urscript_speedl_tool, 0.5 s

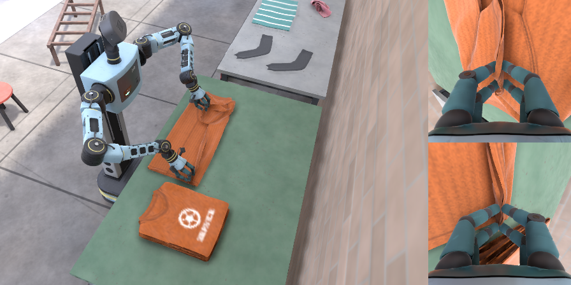R -62 1334 896, 58 78 -22, 73 -62 -27, 0, tips 18 -6 130, 19 10 130, -19 5 128, -19 -8 128. L 9 1321 1381, 49 86 -18, -80 52 30, 0, tips 20 7 131, 19 -6 132, -19 -5 132, -19 11 131. Base. Camera 1366, 3 76 64, 100 -4 0

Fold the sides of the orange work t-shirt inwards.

speedl(in_tool([-0.001, -0.001, 0.000, 0.00, 0.00, 0.00]), a=5) # right
rq_move(255) # right
set_thumb([-0.001, -0.018, 0.012]) # right
set_index([0.000, 0.020, 0.021]) # right
set_middle([0.000, 0.019, 0.021]) # right
set_ring([0.000, -0.017, 0.018]) # right
speedl(in_tool([0.001, -0.003, 0.002, 0.00, 0.00, 0.00]), a=5) # left
rq_move(254) # left
set_thumb([0.001, 0.019, 0.016]) # left
set_index([0.000, -0.021, 0.025]) # left
set_middle([0.000, -0.021, 0.026]) # left
set_ring([0.000, 0.020, 0.024]) # left
set_base([0.000, 0.000, 0.000])
